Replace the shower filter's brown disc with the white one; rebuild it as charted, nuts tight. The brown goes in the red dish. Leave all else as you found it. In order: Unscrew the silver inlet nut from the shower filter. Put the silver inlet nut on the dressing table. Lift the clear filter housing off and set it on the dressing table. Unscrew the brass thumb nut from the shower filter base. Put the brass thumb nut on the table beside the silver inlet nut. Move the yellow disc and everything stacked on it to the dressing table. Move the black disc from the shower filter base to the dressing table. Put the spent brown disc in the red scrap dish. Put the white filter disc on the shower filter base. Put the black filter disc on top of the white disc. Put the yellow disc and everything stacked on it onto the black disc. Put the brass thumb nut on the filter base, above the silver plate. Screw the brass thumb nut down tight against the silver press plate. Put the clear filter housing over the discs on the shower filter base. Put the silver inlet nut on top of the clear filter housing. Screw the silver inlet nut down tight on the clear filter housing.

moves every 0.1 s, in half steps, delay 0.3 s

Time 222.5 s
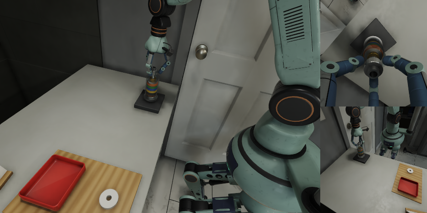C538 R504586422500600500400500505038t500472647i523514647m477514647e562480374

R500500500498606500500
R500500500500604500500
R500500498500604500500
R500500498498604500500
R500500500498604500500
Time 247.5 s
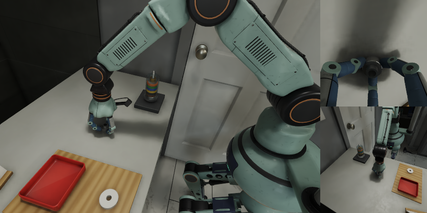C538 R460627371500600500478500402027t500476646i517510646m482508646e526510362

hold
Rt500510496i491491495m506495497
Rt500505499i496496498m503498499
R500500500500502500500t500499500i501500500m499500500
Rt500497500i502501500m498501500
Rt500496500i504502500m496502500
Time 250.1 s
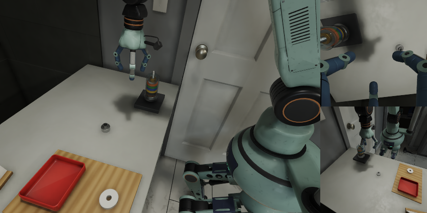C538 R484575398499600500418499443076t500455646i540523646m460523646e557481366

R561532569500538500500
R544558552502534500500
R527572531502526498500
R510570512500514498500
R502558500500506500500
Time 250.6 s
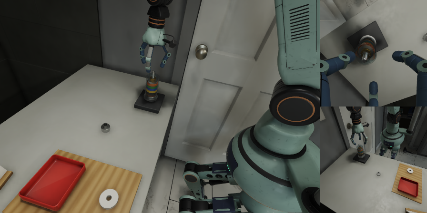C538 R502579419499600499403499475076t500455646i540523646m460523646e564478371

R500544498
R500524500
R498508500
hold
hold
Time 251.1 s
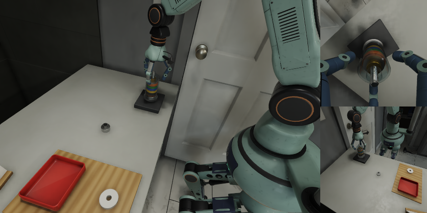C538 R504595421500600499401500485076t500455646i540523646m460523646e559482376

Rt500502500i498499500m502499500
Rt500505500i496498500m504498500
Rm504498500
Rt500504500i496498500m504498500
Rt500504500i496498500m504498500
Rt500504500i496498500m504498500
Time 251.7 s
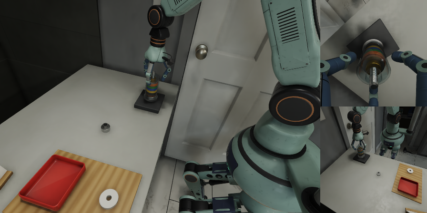C538 R504595421500600499401500484071t500458646i538522646m462522646e558483376

Rt500504500i496498500m504498500
Rt500504500i496498500m504498500
Rt500504500i496498500m500500501
Rt500499500i496497500
Rt500501500i500499500m502499499
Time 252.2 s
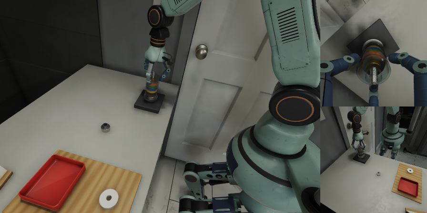C538 R504595421500600500401500484059t500463646i533519646m467519647e559483376

Rt500506498i494496498m510494497
Rt500512497i488493496m516491495
Rt500514496i483491494m518489494
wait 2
R500484500
R500466500i485491495
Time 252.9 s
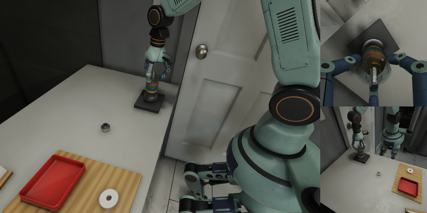C538 R504595421500600499401500484054t500466646i530517646m468518646e558483376

R500450500
R502444500
R500440500
R500438500500502500500
R500430500500504500500
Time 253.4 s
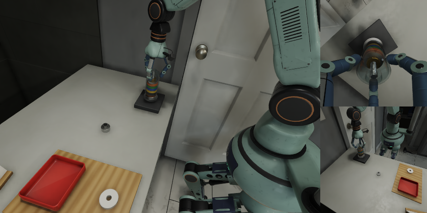C538 R504589421500600500401500484054t500466646i530517646m468518646e561481375

R498418500500508498500
R495406503500520498500
R490402510500530500500
R471428538500536500500
R448460566500538500500
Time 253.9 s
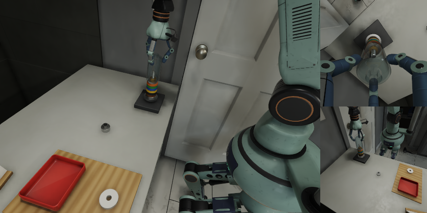C538 R504570421500600500401500488054t500466646i530517646m468518646e567477370

R435494584498540500500
R433518586500540500500
R440544577500538500500
R448564568502538500500
R456584555502540500500
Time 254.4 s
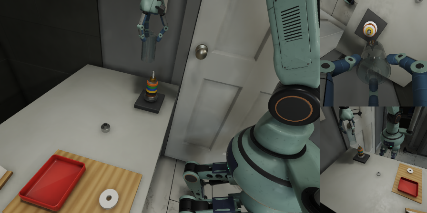C538 R494554433500600500402500521054t500466646i530517646m468518646e560483378

R466598545502540502500
R476604532502538502500
R484608522502538500500
R487610514500536500500
R492606509500534502500
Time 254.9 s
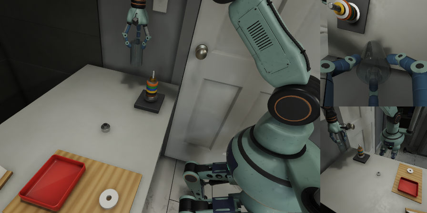C538 R481572450501600500416501554054t500466646i530517646m469518646e545501393

R497588506502524502500
R500568500502512500500
R500544500
R500526500
R500510500
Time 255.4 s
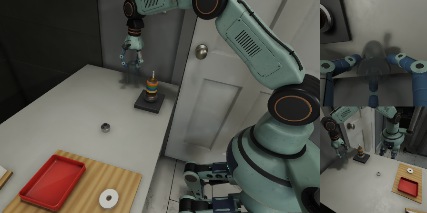C538 R478600454500600500437500577054t500466646i530517646m469518646e540513399

hold
R500502500
R500502500
Rt500510497i488493496m513493496
Rt500503499i496498499m504498499
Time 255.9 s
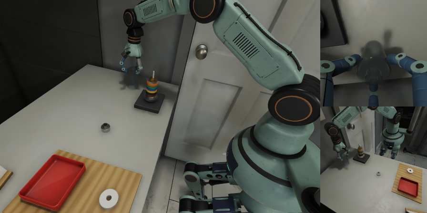C538 R478606454500600500438500578054t500466646i530517646m468518646e539515399

Rt500499500i501500500m499500500
Rt500497500i503502500m497501500
R500502500500502500500t500495500i504502500m496502500
hold
R500496500t500497500m499501500
R500484500i502501500
R500468500t500499500
R500444500500510500500
R500422498500522500500
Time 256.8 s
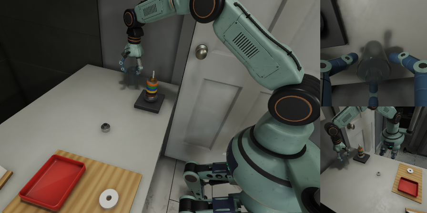C538 R478606454500600500438500579065t500460646i534520646m464520646e539515399

R508410489500530500500
R518410477500536500500
R534420457498538500500
R547438441498540500500
R555458430500540500500
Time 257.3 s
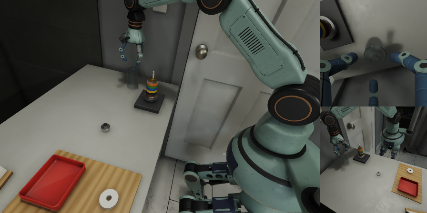C538 R479587453500600501453499588066t500459646i535520646m464520646e542508397

R558474425500538498500
R560488419498538498500
R560500421498538500500
R552518434498538500500
R544536447498538498500
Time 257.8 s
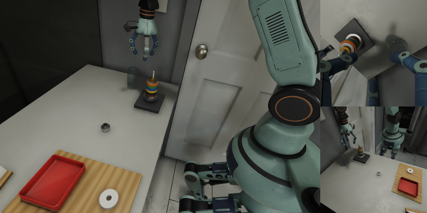C538 R493575435500600501488499599066t500459646i535520646m464520646e554488383

R523540470498530498500
R508534491500520500500
R500520500500510500500
R500506500
hold
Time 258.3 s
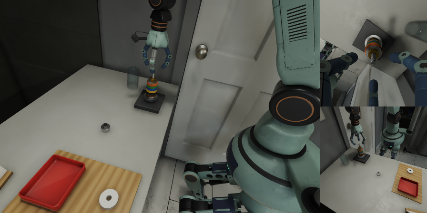C538 R504581421500600500520500598066t500459646i535520646m464520646e563479373

R500500500
R500502500500502500500t500505500i496498500m505497500
R500510500500512500500t500511500i490495500m510494500
R500518500500522500500t500511500i490494500m510494500
R500524502500532500500t500507500i494496500m506497500
R500526500500536500500t500503499i496497499m505497498
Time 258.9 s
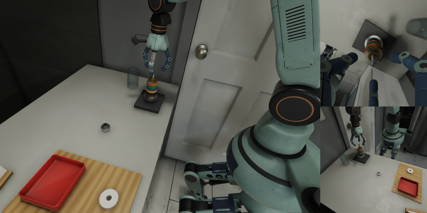C538 R504583421500600500523500597064t500460646i535520646m465520646e563480373

R500528500500538500500t500503500i497498500m503499500
R498528500500538500500t500503499i496498499m504498499
R500524500500534500500t500507498i491495497m509495497
R500522500500528502500t500501500i498499500m502499500
R500514500500516502500t500504499i494497498m506496498
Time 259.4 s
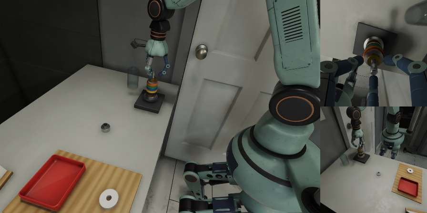C538 R504590422500600500550500587041t500471646i525514646m476514646e560481375

Rt500499501i501501501m499500501
Rt500498502i504502502m496502502
Rm494503503
Rt500503501i499499502m501499502
Rt500505500
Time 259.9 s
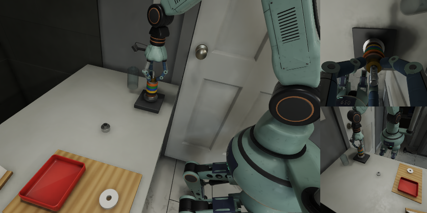C538 R504594422500600500567500575028t500476645i519511644m482511644e559483376

Rt500506500i496498500m505497500
Rt500505500i495497500m506497500
Rt500505500i495497500m506497500
Rt500503500i495497500m502499499
Rt500504498i496498498m506497497
